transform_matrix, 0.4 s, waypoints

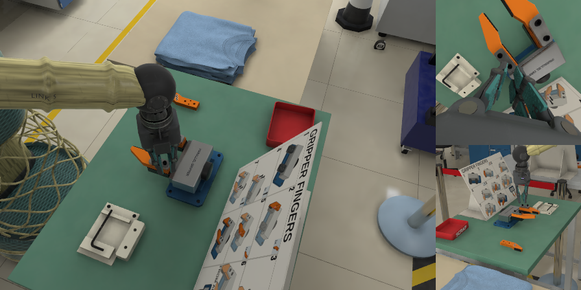R 792 -35 116, 0 -1 -100, 81 59 0, 16. Camera 1060 -401 787, -21 55 -81, 92 38 2
matrix: -0.586 0.810 0.004 0.792 0.810 0.586 -0.006 -0.035 -0.007 0.000 -1.000 0.116; gripper: 0.016

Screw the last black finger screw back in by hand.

matrix: -1.000 -0.019 -0.002 0.768 -0.019 1.000 -0.006 -0.027 0.002 -0.006 -1.000 0.119
